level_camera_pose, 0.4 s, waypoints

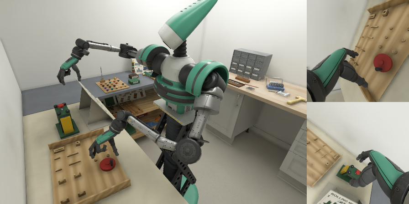R -474 391 954, 0 100 -1, -79 0 -62, 72, tips 15 3 124, 24 91 126, 6 90 125, -10 41 66, -21 39 60. L -227 641 625, 3 95 -30, 99 0 10, 96, tips 15 10 124, 24 -103 125, 6 -103 125, -10 -40 66, -21 -39 60. Base. Camera 1631, 1 48 88, 100 -2 0
R381598489500600499421500438072t500500500i500500500m500500500r500500500l500500500 L443660406503595470599500510096t500500500i500500500m500500500r500500500l500500500 B500500500

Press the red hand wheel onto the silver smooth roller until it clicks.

R395597508520595475422500438073 L440670415500594465600501502096t500500501i500499500l501500500
